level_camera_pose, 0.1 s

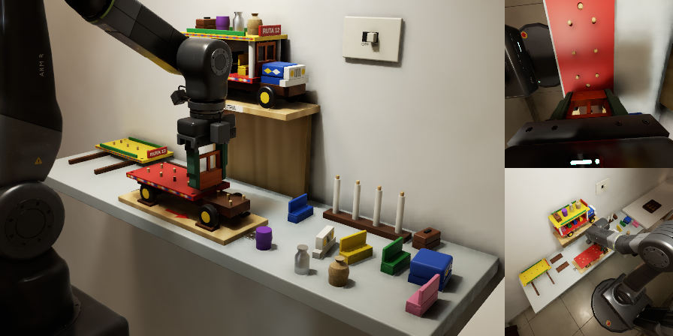R -84 332 940, -1 100 0, 66 0 75, 60. Base. Camera 1222, 0 32 95, 100 -1 0
R479583485499600500566500575060 B500500500

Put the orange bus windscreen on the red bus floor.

R479584485499600500566500575050
